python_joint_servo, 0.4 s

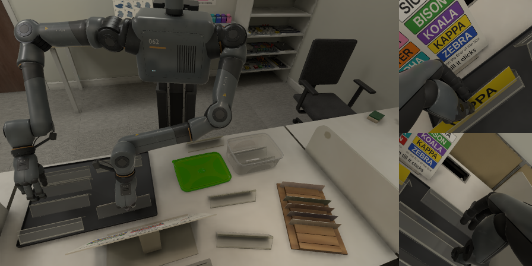R joints -12 89 -29 108 66 -10 11, 465 -453 105, 9 4 -100, 95 29 9, 43, tips 17 17 124, 26 76 125, 6 76 124, -13 40 67. L joints 49 1 -76 70 32 -77 94, 479 -169 60, -34 -14 -93, -91 -18 36, 0, tips 17 -38 124, 24 -51 125, 6 -51 125, -13 -49 121. Torso joints 729. Base. Camera 905 51 814, -73 7 -68, 3 100 7
right.servo_j([-0.207, 1.547, -0.511, 1.878, 1.158, -0.170, 0.185])
right.gripper.move(0.043)
right.move_thumb(0.017, 0.017, 0.124)
right.move_index(0.026, 0.076, 0.125)
right.move_middle(0.006, 0.076, 0.124)
right.move_ring(-0.013, 0.040, 0.067)
left.servo_j([0.864, 0.019, -1.319, 1.225, 0.552, -1.352, 1.647])
left.gripper.move(0.000)
left.move_thumb(0.017, -0.038, 0.124)
left.move_index(0.024, -0.051, 0.125)
left.move_middle(0.006, -0.051, 0.125)
left.move_ring(-0.013, -0.049, 0.121)
torso.move(0.729)
base.move(0.000, 0.000, 0.000)

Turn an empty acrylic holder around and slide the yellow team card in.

right.servo_j([-0.089, 1.434, -0.614, 1.783, 1.181, -0.192, 0.086])
right.move_ring(-0.013, 0.040, 0.066)
left.servo_j([0.785, -0.019, -1.231, 1.209, 0.445, -1.387, 1.580])
left.move_thumb(0.017, -0.036, 0.124)
left.move_index(0.024, -0.052, 0.125)
left.move_middle(0.006, -0.052, 0.124)
left.move_ring(-0.013, -0.050, 0.121)
